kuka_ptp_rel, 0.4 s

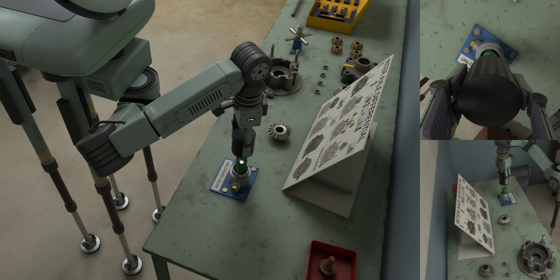R joints 74 114 -57 110 -55 109 -163, 582 -69 173, 0 0 -100, 54 -84 1, 56. Torso joints 550. Camera 747 -686 865, -26 63 -73, 92 39 0

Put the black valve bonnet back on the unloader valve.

PTP_REL {A1 1.04, A2 -3.63, A3 -3.82, A4 6.18, A5 -3.65, A6 -4.27, A7 1.40}
GRIP(43.8)
SET_torso({t1 -0.9})
